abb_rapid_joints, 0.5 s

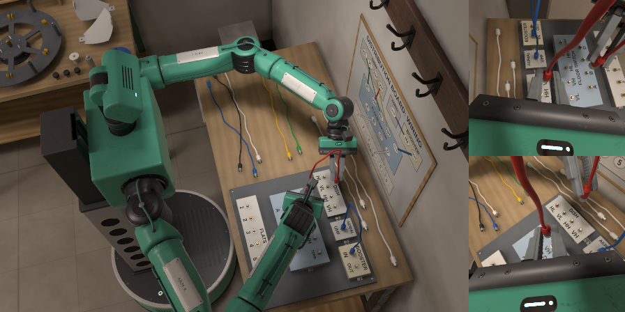R joints 94 76 -91 122 108 -47 -21, 539 -255 181, 37 64 -67, 87 -50 0, 14. L joints 90 0 -85 59 125 -63 -54, 640 -226 181, -20 -71 -67, -96 27 1, 14. Torso joints 609. Base. Camera 291 -853 1542, 4 50 -87, 97 -23 -9
T_ROB_R: MoveAbsJ [94.4,76.4,-90.5,121.6,107.8,-46.8,-20.8], vmax, fine, tool0;
T_ROB_R: g_MoveTo 14.0;
T_ROB_L: MoveAbsJ [90.1,0.0,-85.5,58.9,125.3,-62.8,-54.5], vmax, fine, tool0;
T_ROB_L: g_MoveTo 14.0;
Set_torso [608.7];
Set_base [0.0,0.0,0.0];

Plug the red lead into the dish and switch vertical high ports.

T_ROB_R: MoveAbsJ [85.6,76.6,-94.1,121.3,102.8,-37.1,-24.3], vmax, fine, tool0;
T_ROB_R: g_MoveTo 0.0;
T_ROB_L: MoveAbsJ [84.0,-4.2,-87.5,54.0,123.8,-58.7,-59.1], vmax, fine, tool0;
T_ROB_L: g_MoveTo 0.0;
Set_torso [605.8];
